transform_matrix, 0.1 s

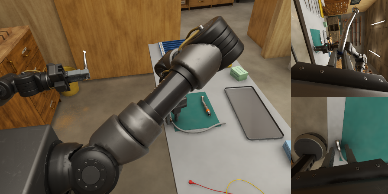R 432 -487 868, 0 0 -100, 30 -95 0, 32. L 490 -172 1110, 17 -99 -4, -32 -9 94, 15. Camera -182 -376 1542, 76 -1 -65, -8 -99 -8
right matrix: 0.952 0.305 0.000 0.432 0.305 -0.952 0.000 -0.487 0.000 0.000 -1.000 0.868; gripper: 0.032
left matrix: 0.932 -0.321 0.168 0.490 0.147 -0.089 -0.985 -0.172 0.331 0.943 -0.036 1.110; gripper: 0.015

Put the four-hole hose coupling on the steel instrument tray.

right matrix: 0.952 0.306 0.002 0.432 0.306 -0.952 0.001 -0.486 0.002 0.000 -1.000 0.863; gripper: 0.000
left matrix: 0.932 -0.322 0.167 0.489 0.147 -0.088 -0.985 -0.172 0.332 0.943 -0.035 1.110; gripper: 0.000
